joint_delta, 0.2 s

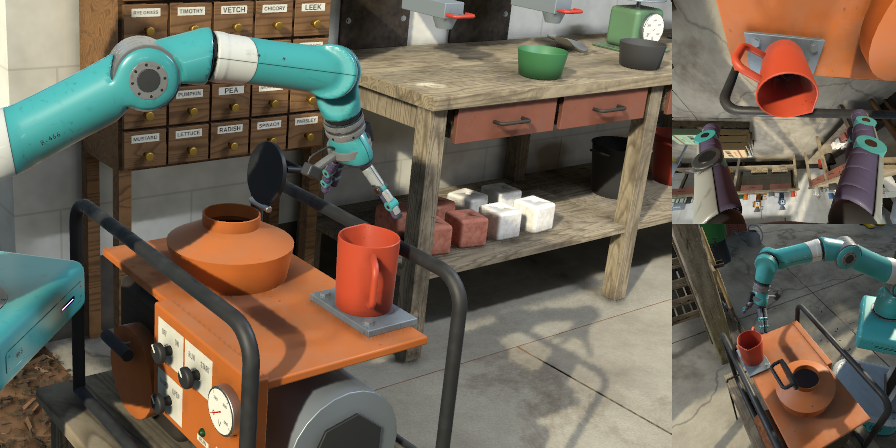R joints -28 53 44 -8 74 -140, 567 322 204, 21 34 -92, -80 59 3, 106, tips 0 -72 118, 10 71 119, -10 72 119. Torso joints 533. Camera 728 -1150 700, -13 93 -34, 99 16 7

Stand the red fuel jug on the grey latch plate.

R504478489482544489500i500500500m500500500
